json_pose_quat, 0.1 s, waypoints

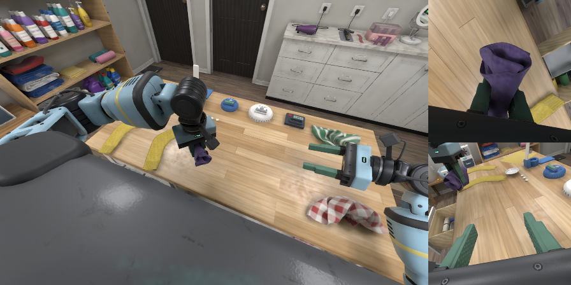R 464 -142 1017, 17 92 -34, 98 -18 -2, 68. L 381 185 975, 1 1 -100, -71 71 0, 22. Base. Head 22 52. Camera 139 28 1385, 57 23 -79, 37 -93 0
{"right": {"position": [0.464, -0.142, 1.017], "rotation": [0.372, -0.633, -0.520, -0.436], "gripper": 0.068}, "left": {"position": [0.381, 0.185, 0.975], "rotation": [0.006, -0.384, 0.923, 0.002], "gripper": 0.022}, "base": [0.000, 0.000, 0.000], "head": [0.384, 0.907]}

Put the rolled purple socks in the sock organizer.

{"right": {"position": [0.464, -0.142, 1.016], "rotation": [0.372, -0.636, -0.517, -0.435]}, "left": {"position": [0.369, 0.215, 0.974], "rotation": [0.006, -0.383, 0.924, 0.002], "gripper": 0.020}, "head": [0.375, 0.908]}
